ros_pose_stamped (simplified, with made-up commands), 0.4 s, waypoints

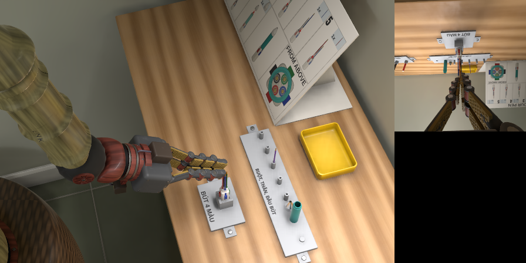R 444 215 157, 78 24 -57, -29 96 0, 1. Base. Camera 453 -320 1127, -4 54 -84, 100 2 -3
pose: {position: {x: 0.4436, y: 0.2151, z: 0.1569}, orientation: {x: -0.129, y: 0.878, z: 0.067, w: 0.457}}
gripper: {position: 0.0006}
base: {forward: 0.0000, left: 0.0000, turn_left: 0.000}

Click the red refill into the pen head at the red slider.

pose: {position: {x: 0.4425, y: 0.2147, z: 0.1484}, orientation: {x: -0.129, y: 0.876, z: 0.068, w: 0.460}}
gripper: {position: 0.0000}
base: {forward: 0.0001, left: 0.0000, turn_left: 0.000}
